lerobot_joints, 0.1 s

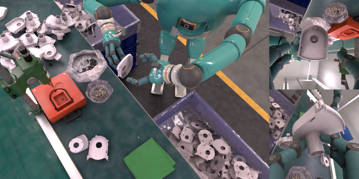R joints 10 68 42 137 -104 46 -132, 496 -311 198, 84 45 -30, 50 -43 75, 21, tips 0 -20 145, 12 18 145, -12 18 146. L joints 135 14 -75 28 -31 82 24, 539 -233 249, -38 -74 -56, 91 -40 -10, 88, tips 0 53 146, 12 -52 147, -12 -52 147. Torso joints 317. Camera 1014 -186 958, -48 -6 -88, -14 99 2
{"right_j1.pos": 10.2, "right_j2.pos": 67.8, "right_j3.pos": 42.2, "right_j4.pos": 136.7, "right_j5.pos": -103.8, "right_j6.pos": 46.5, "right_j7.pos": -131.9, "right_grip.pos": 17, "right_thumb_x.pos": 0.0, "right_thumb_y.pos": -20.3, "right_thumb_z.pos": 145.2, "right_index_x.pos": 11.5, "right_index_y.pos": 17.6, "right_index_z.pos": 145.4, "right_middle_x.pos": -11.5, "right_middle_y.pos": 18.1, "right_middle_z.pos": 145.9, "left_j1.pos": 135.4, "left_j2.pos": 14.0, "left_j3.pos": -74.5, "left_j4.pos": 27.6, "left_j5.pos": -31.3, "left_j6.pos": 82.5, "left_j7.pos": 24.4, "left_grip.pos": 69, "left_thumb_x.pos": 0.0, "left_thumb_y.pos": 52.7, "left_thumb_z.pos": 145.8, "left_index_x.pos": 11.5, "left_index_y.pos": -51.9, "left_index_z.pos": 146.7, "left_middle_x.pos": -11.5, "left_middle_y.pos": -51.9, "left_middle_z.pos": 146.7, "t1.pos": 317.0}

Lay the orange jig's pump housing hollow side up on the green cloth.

{"right_j1.pos": 10.1, "right_j2.pos": 67.8, "right_j3.pos": 42.3, "right_j4.pos": 136.6, "right_j5.pos": -103.7, "right_j6.pos": 46.5, "right_j7.pos": -132.0, "right_grip.pos": 5, "right_thumb_x.pos": 0.0, "right_thumb_y.pos": -9.8, "right_thumb_z.pos": 141.8, "right_index_x.pos": 11.5, "right_index_y.pos": 9.7, "right_index_z.pos": 142.6, "right_middle_x.pos": -11.5, "right_middle_y.pos": 12.1, "right_middle_z.pos": 143.9, "left_j1.pos": 135.2, "left_j2.pos": 13.5, "left_j3.pos": -74.3, "left_j4.pos": 27.3, "left_j5.pos": -31.3, "left_j6.pos": 82.4, "left_j7.pos": 23.7, "left_grip.pos": 70, "left_thumb_x.pos": 0.0, "left_thumb_y.pos": 52.7, "left_thumb_z.pos": 145.9, "left_index_x.pos": 11.5, "left_index_y.pos": -52.3, "left_index_z.pos": 146.7, "left_middle_x.pos": -11.5, "left_middle_y.pos": -52.3, "left_middle_z.pos": 146.7, "t1.pos": 317.0}
